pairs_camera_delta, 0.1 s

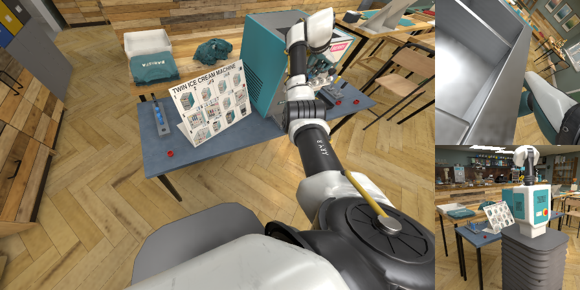R 412 -313 650, -2 53 85, 94 -29 20, 12, tips 15 32 124, 24 59 125, 6 59 125, -10 43 56, -22 42 51. Base. Head -20 52. Camera 1363, 3 -55 -84

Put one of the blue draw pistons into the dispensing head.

position x=+1 y=+1 z=+2 grip=-12 thumb thumb_x=+0 thumb_y=+3 thumb_z=-1 index index_x=+0 index_y=-2 index_z=-1 middle middle_x=+0 middle_y=-1 middle_z=-1 ring ring_x=+0 ring_y=+0 ring_z=+0 little little_x=+0 little_y=+0 little_z=+0 | base forward=+0 left=+0 turn_left=+0.0
